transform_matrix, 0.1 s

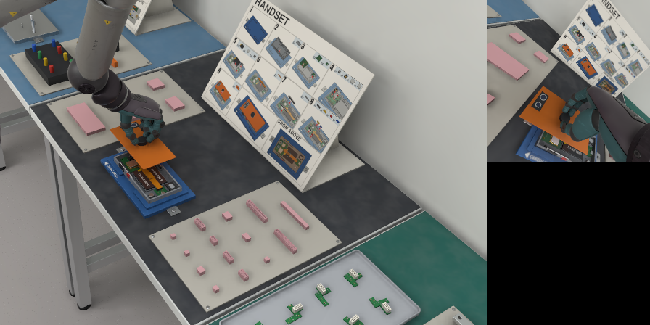R 472 68 72, 0 -2 -100, 100 -2 0, 16, tips 15 31 124, 23 62 125, 6 62 125, -10 43 56, -22 42 51. Base. Camera -64 -952 979, 48 59 -64, 81 -58 7
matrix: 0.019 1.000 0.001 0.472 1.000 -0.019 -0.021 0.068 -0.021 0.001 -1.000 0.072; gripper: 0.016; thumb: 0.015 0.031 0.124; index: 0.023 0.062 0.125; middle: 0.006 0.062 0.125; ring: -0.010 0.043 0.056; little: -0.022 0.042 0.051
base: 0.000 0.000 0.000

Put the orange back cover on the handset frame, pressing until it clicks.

matrix: 0.026 1.000 -0.006 0.453 0.999 -0.026 -0.023 0.018 -0.023 -0.005 -1.000 0.064; gripper: 0.001; thumb: 0.016 0.041 0.121; index: 0.022 0.056 0.123; middle: 0.006 0.058 0.123; little: -0.021 0.042 0.051
